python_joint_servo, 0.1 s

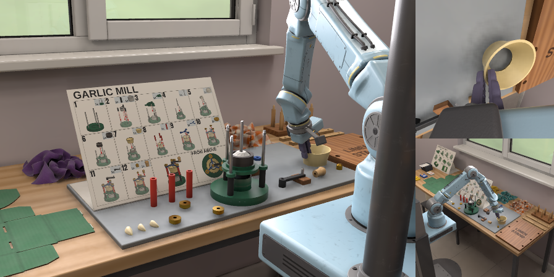R joints 13 52 -11 102 -39 23 0, 554 -254 813, 4 -36 -93, 10 -93 36, 6. Torso joints 532. Base. Camera -412 693 1252, 81 -50 -29, -52 -85 1
arm.servo_j([0.232, 0.913, -0.187, 1.780, -0.682, 0.400, -0.007])
arm.gripper.move(0.006)
torso.move(0.532)
base.move(0.000, 0.000, 0.000)

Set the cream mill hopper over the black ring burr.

arm.servo_j([0.239, 0.873, -0.175, 1.790, -0.684, 0.433, -0.035])
arm.gripper.move(0.003)
